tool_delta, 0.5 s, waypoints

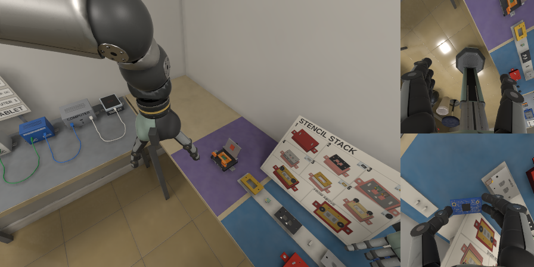R 550 640 100, -2 100 -1, -100 -2 -3, 56, tips 0 -38 145, 23 35 146, 0 35 146, -23 94 137. L -87 358 269, 0 100 0, 100 0 0, 126, tips 0 76 145, 23 -74 147, 0 -74 147, -23 -74 147. Base. Camera 1584, 0 72 69, 100 0 0

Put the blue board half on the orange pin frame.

R391630498500501432485t500502500i500499500m500498500r500504496 L500500500500500500500 B500500500
